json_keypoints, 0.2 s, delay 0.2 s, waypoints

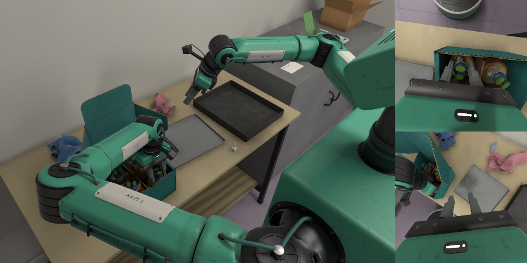R 641 -85 310, 34 33 -88, 65 -76 -3, 35. L 581 102 92, -15 0 -99, 4 100 -1, 37. Base. Camera 31 467 906, 52 -52 -68, -68 -74 4
{"right": {"points": [600.0, -124.6, 415.6, 623.0, -64.4, 310.7, 658.9, -106.0, 309.1]}, "left": {"points": [599.2, 102.9, 210.6, 582.4, 130.9, 91.7, 580.0, 73.9, 92.3]}, "base": [0.0, 0.0, 0.000]}

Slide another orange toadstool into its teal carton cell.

{"right": {"points": [600.2, -124.3, 415.6, 623.2, -64.1, 310.7, 659.1, -105.8, 309.1]}, "left": {"points": [599.9, 102.0, 210.5, 582.1, 125.1, 91.9, 580.2, 79.7, 92.0]}, "base": [-0.1, 0.2, 0.001]}
